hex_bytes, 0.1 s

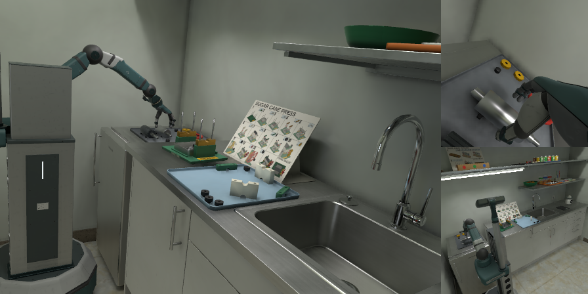R -285 455 2122, -2 100 3, 85 0 53, 73, tips 15 3 125, 21 91 125, 4 91 125. Base. Camera 1371, 3 25 97, 99 -12 0

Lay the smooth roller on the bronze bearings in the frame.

80A8008778008008003DC800800800800800800800800800800800800
